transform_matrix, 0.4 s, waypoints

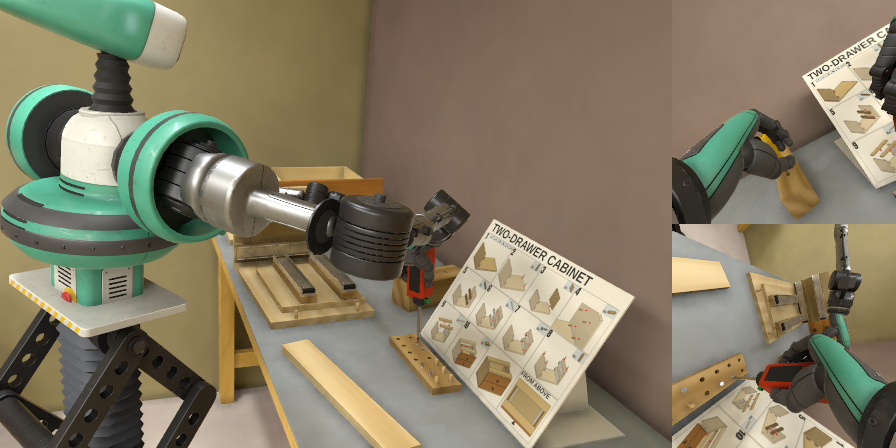R 486 -314 172, 48 0 -88, 0 100 0, 36, tips 14 19 124, 20 70 125, 3 70 125, -13 70 122, -29 65 109. L 613 -176 182, 40 -43 -81, -71 41 -57, 12, tips 16 -33 125, 24 -61 125, 7 -60 125, -10 -40 66, -21 -39 60. Base. Camera -508 -983 646, 71 64 -30, 68 -73 5
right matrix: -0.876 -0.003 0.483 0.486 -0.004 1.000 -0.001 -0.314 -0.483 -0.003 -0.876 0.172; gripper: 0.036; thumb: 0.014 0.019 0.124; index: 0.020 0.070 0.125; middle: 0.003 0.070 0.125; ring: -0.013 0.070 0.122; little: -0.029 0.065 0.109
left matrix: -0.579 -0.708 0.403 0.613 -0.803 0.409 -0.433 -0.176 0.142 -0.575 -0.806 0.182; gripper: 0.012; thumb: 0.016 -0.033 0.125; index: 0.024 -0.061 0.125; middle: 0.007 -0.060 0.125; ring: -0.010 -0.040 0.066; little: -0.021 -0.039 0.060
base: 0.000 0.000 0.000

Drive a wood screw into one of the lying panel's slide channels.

right matrix: -0.877 -0.003 0.481 0.486 -0.003 1.000 0.000 -0.315 -0.481 -0.001 -0.877 0.183; gripper: 0.021; thumb: 0.017 0.063 0.107; index: 0.020 0.044 0.116; middle: 0.004 0.056 0.120; ring: -0.012 0.064 0.120; little: -0.029 0.064 0.109
left matrix: -0.579 -0.709 0.403 0.614 -0.803 0.410 -0.433 -0.176 0.142 -0.574 -0.806 0.181; gripper: 0.013; thumb: 0.015 -0.033 0.125; index: 0.024 -0.060 0.126; ring: -0.010 -0.040 0.065
